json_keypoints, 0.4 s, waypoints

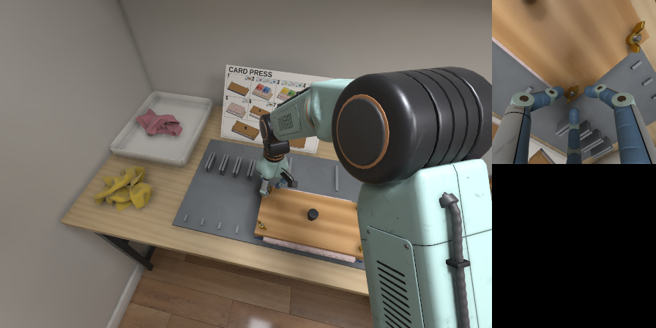R 455 246 103, -3 -1 -100, -28 96 0, 38, tips 0 -27 146, 24 13 147, -24 14 147. Base. Camera 44 227 738, 60 14 -79, 23 -97 0
{"arm": {"points": [459.2, 247.0, 223.3, 463.2, 218.0, 103.4, 446.9, 273.9, 103.5], "thumb": [0.0, -26.6, 146.4], "index": [23.9, 13.3, 146.8], "middle": [-23.5, 14.0, 146.7]}, "base": [0.0, 0.0, 0.000]}

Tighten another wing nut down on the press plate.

{"arm": {"points": [460.2, 247.5, 218.0, 464.8, 218.8, 98.0, 449.6, 274.8, 98.1], "thumb": [0.0, -26.7, 146.4], "index": [24.5, 13.1, 147.2], "middle": [-23.7, 13.9, 146.7]}}
